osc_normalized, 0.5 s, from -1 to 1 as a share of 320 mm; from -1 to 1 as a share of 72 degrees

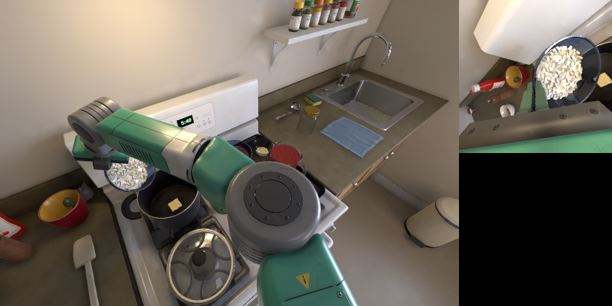R 746 48 1194, 46 25 -85, -29 -86 -41, 3. Base. Head -34 47. Camera 266 -45 1611, 56 -39 -73, -56 -83 0

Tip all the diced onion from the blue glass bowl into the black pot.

[0.000, 0.000, 0.002, 0.000, 0.000, 0.000, 1.00, 0.000, 0.000, 0.000, 0.000, 0.000]
